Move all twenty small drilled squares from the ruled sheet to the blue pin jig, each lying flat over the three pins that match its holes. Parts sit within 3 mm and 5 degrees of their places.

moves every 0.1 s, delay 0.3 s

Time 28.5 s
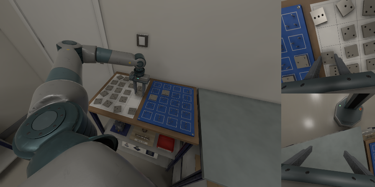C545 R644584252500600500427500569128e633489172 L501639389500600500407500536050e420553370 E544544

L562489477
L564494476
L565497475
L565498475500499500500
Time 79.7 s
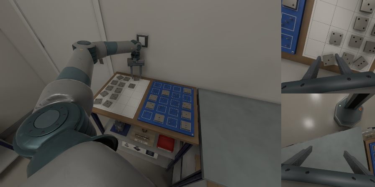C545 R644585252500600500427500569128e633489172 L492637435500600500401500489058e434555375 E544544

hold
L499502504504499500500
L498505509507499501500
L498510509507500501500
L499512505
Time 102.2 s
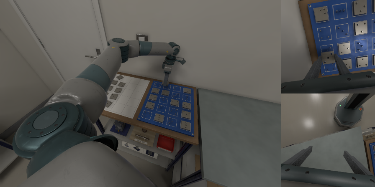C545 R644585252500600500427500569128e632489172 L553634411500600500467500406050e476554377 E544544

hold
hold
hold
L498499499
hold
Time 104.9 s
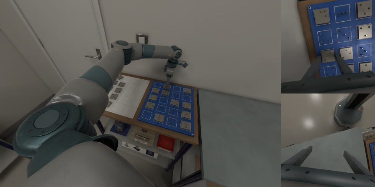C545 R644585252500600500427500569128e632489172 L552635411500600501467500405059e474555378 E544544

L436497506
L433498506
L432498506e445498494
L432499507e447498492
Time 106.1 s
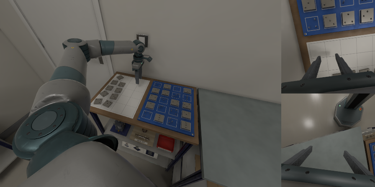C545 R644584252500600500427500569128e633489172 L492632418500600500469500405059e420553370 E544544

L447509504500499500500
L460508503
L473507502
L485505500
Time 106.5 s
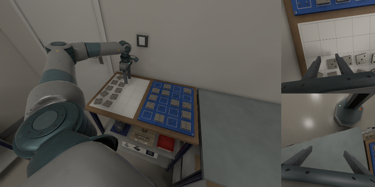C545 R644584252500600500427500569128e633489172 L471634420500600500470500405059e406554363 E544544

hold
hold
hold
hold
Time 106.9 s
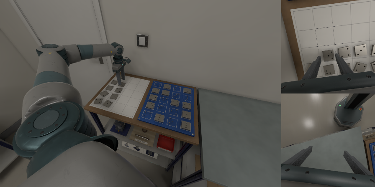C545 R645585252500600500427500569128e633489172 L462637421500600500471500404059e403555361 E544544

hold
hold
L501498499
L502498498
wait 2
L500498499
hold
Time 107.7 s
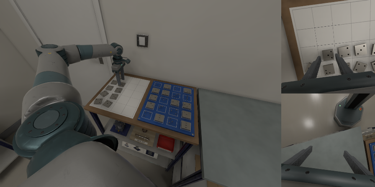C545 R645584252500600500427500569128e633489172 L462637421500600500471500404059e403555361 E544544

hold
L500506499
L500513499
L500517499
L499516498
L499511498
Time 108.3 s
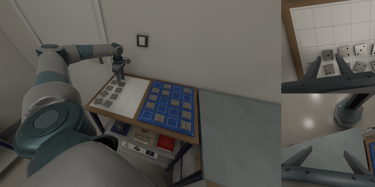C545 R645584252500600500427500569128e633489172 L462639421500600500471500404059e403555361 E544544

L500507498
L500503499
hold
hold
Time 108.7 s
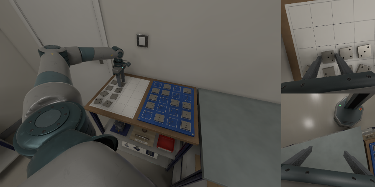C545 R645585252500600500427500569128e633489172 L462643421500600500471500404059e404556361 E544544

L500498499500501500482
hold
hold
hold
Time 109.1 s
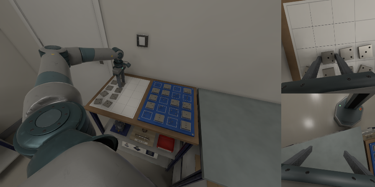C545 R645585252500600500427500569128e633489172 L462644421500600500471500404056e404556362 E544544

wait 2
L500491498
L501483497
L506475492500504500500
L513472485500509500500
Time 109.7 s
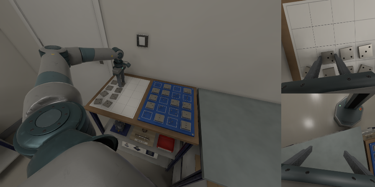C545 R645584252500600500427500569128e633489172 L462644421500600500470500405050e404556361 E544544

L523473475500515500500
Re501501503 L532477466500518500500e504493502
L539483458500521500500
L543488454500522500500
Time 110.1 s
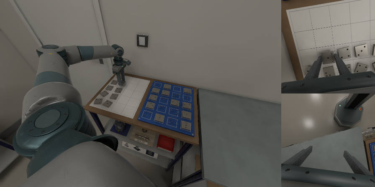C545 R645584252500600500427500569128e633489172 L464637418500600500464500407050e403555361 E544544

L544493452499522500500
L545496451499522500500
L546498451499522500500
L546499450499522500500e527498516
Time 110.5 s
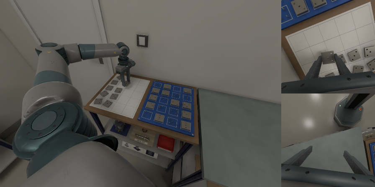C545 R645584252500600500427500569128e633489172 L479631403499600501440501420050e405553362 E544544

L546499450499522500500e530497516
L545499450499522499500e534497516
L545499451500522499500e538499516
L545498451500523500500e543499517
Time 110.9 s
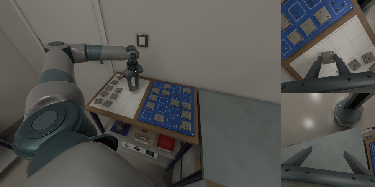C545 R645585252500600500427500569128e633489172 L493632389499600501424500435050e413553367 E544544

L545498451500523500500e547498517
L545498451499522500500e552498516
L545498451499522500500e554498515
L545498451499522500500e559499513
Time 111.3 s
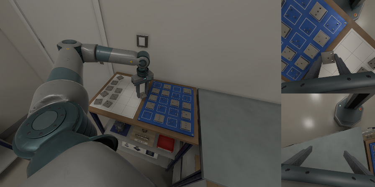C545 R644585252500600500427500569128e633489172 L508632373500600501409500458050e426553372 E544544

L545498451500522499500e562499510
L545499451500522499500e562501508
L545501451500522499500e565501505
L545502452499522500500
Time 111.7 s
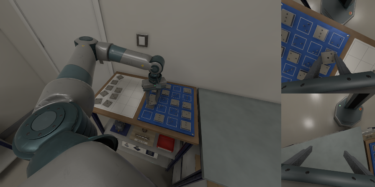C545 R644584252500600500427500569128e632489172 L524631357499600501402499483050e445551377 E544544

L541505456499522500500
L535508462499522500500
L526508471500519499500
L517508480500516499500
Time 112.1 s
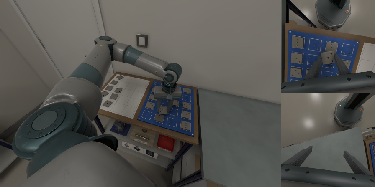C545 R644585252500600500427500569128e633489172 L539632341499600501400499509050e467553378 E544544

L508505488500510499500
L503502495
hold
hold
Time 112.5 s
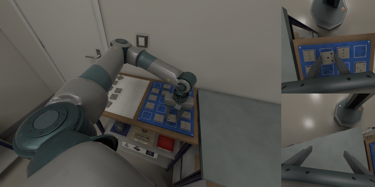C545 R644585252500600500427500569128e632489172 L548636331500600501405500530050e478555377 E544544

hold
hold
hold
L498499500
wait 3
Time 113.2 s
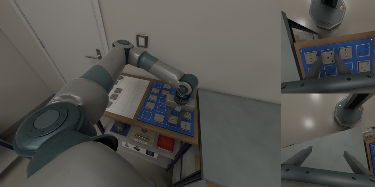C545 R644585252500600500427500569128e632489172 L548636331500600500405500532050e479555377 E544544

L498504500
L498509500
L498513500
L499513499
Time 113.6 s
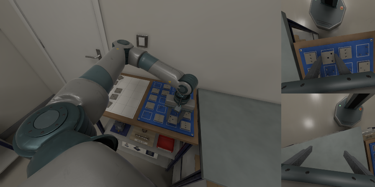C545 R644585252500600500427500569128e632489172 L548637331500600500405500532050e478555377 E544544

L499510499
L498506500500500500510
L499502500500500500508
hold
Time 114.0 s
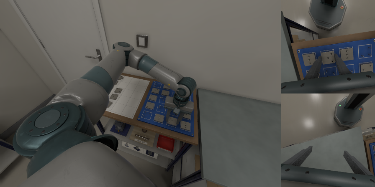C545 R644585252500600500427500569128e632489172 L548641331500600500405500532050e478558377 E544544

hold
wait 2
L499492499e502492500
L497485500
L491477502500501500500
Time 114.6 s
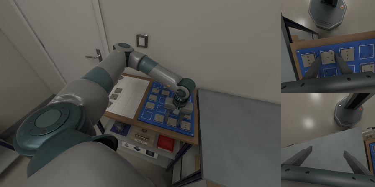C545 R644585252500600500427500569128e632489172 L548642331500600500405500532058e478559377 E544544

L482474506
L468478510500502500500
L457486515500502500500
L447493518500502500500
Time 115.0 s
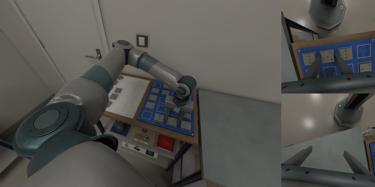C545 R644585252500600500427500569128e632489172 L547636331500600500406500533058e475554378 E544544

L442496520500502500500
L439498520500502500500e427497495
L438499521500503500500
L438500520
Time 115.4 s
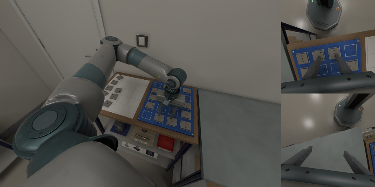C545 R644585252500600500427500569128e632489172 L533632337501600501406500535058e456552378 E544544

L439500520500502501500
L439499521500502501500
L439499521500502501500
L438499521500502501500
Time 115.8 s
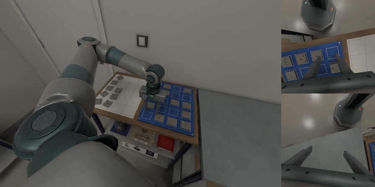C545 R644585252500600500427500569128e633489172 L510632345501600500407501538058e430552374 E544544

L438499520500503501500
L438499520
L439500520501502501500
L439501521501502501500
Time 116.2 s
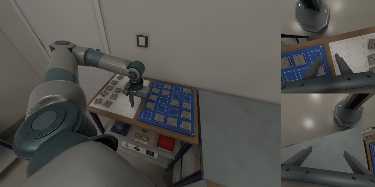C545 R644585252500600500427500569128e633489172 L492632351501600500408501540058e405554362 E544544

L439503521501502500500e449505451
L439504521500502500500e454507450
L440505520500502500500e461506453
L445507518500502501500e469504460
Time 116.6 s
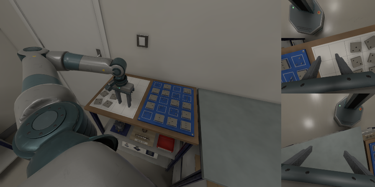C545 R645585252500600500427500569128e633489172 L471632359501600500410500543058e385555346 E544544

L452509515501503501500e476504466
L464510512
L475508508
L486505504
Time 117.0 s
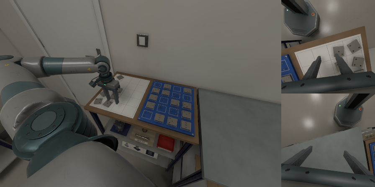C545 R645584252500600500427500569128e633489173 L452634366501600500411501545058e373556331 E544544

hold
hold
hold
hold
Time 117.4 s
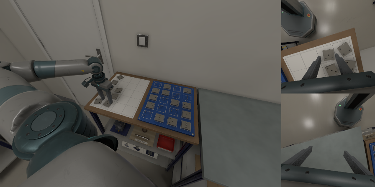C545 R645584252500600500427500569128e633489173 L444637368501600500411500547058e370557327 E544544

hold
hold
L501499498
hold
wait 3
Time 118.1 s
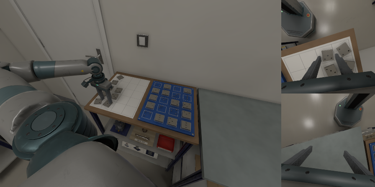C545 R645584252500600500427500569128e633489173 L443637368500600500411500546058e370556327 E544544

L501506499500501500500
L501513499
L500517499
L500515499
L500511498
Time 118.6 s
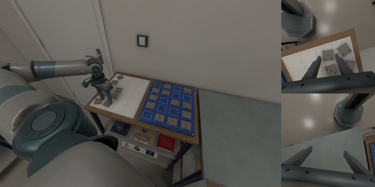C545 R645584252500600500427500569128e633489173 L444638368500600500412500547058e370556328 E544544

L500506498
hold
L500500499
hold
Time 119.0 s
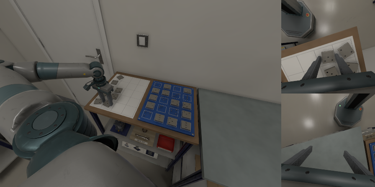C545 R645584252500600500427500569128e633489173 L444643368500600500412500547058e371556328 E544544

L500500499500500500482
hold
hold
hold
hold
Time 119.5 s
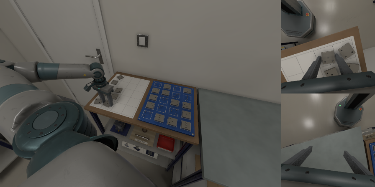C545 R645584252500600500427500569128e633489173 L444644368500600500412500547050e371556329 E544544

hold
L499492499
L501484499
L508476499500499500500
L518472500
L532473501500498500500
L544477502500498500500
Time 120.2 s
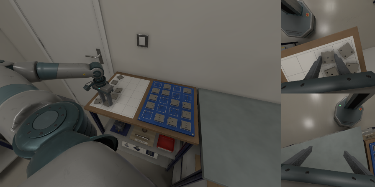C545 R645584252500600500427500569128e633489172 L444641368500600500412500547050e371556328 E544544

L554484502500498500500
L560489502500498500500
L563494502500498500500
L564496502500497500500
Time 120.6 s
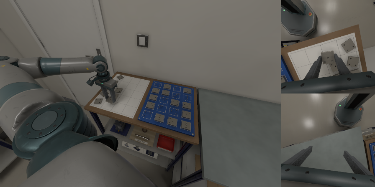C545 R645584252500600500427500569128e633489173 L455633369500600500411500545050e379555339 E544544

L564498502500497499500e556495547
Re501498502 L564498502500497499500e558493543
L564498502e560493538
L563498502501498499500e562494535
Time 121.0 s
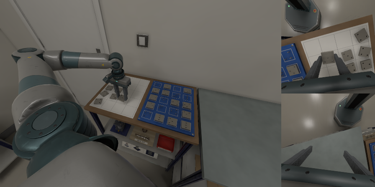C545 R645584252500600500427500569128e633489172 L476631370500600500409500542050e396554356 E544544

L563498502501497500500e564496532
L563498502e565496528
L564498503500497499500e566497524
L564499503e566498520
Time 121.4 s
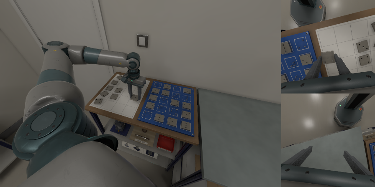C545 R645585252500600500427500569128e633489172 L498631371500600500408500540050e416552368 E544544

Re502502502 L564500503500497499500e565498516
L562502502
L557505502501497499500
L549506501
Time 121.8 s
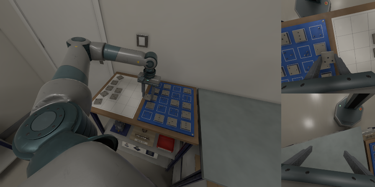C545 R644585252500600500427500569128e633489172 L519632373500600500407500537050e438551376 E544544

L537508501501498499500
L525508500
L513505500
L505502500500499500500
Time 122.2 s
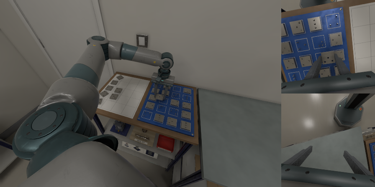C545 R644585252500600500427500569128e632489172 L538634374500600500406500534050e455552378 E544544

hold
hold
hold
hold
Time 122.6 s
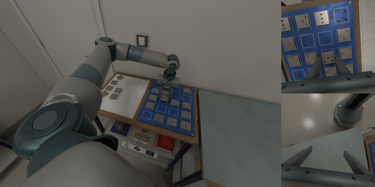C545 R644585252500600500427500569128e632489172 L543636374500600500406500533050e459553378 E544544

hold
hold
L498498499
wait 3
L499504500
L499508500
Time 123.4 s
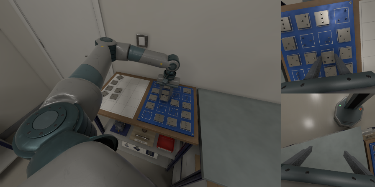C545 R644585252500600500427500569128e633489172 L542636374500600500405500533050e459553378 E544544

L499512499
L500512499
L499510499
L499506499500500500510
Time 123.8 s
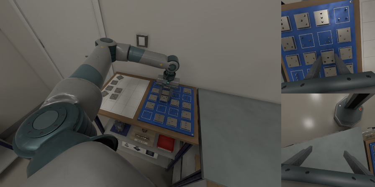C545 R644585252500600500427500569128e632489172 L542638374500600500405500533050e459554378 E544544

L499502499500500499509
hold
hold
hold
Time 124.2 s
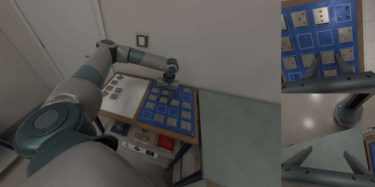C545 R644585252500600500427500569128e632489172 L542641374500600500406500533059e459556378 E544544

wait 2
L500492500
L498484500
L491476501
L481474501501499500500
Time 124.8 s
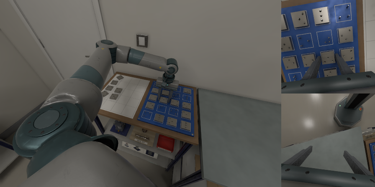C545 R644585252500600500427500569128e632489172 L542641374501600500405501533059e459556378 E544544

Re501501502 L466479503e469488498
L454486505500498500500
L443493507
L437497507499498501500
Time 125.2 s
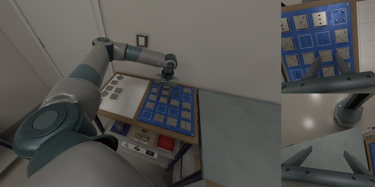C545 R644585252500600500427500569128e632489172 L537633375501600501405501532059e452552378 E544544

L435498508500498501500
L434499507500498501500
L434499507500498500500
L434499507500498500500
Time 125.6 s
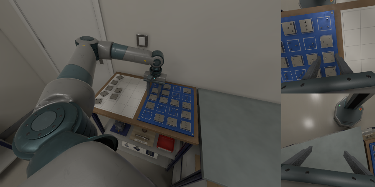C545 R644585252500600500427500569128e633489172 L518631377501600500405500530059e433551375 E544544

L434499507
L434500507500498501500
L434501508500498501500
L434502507500498501500
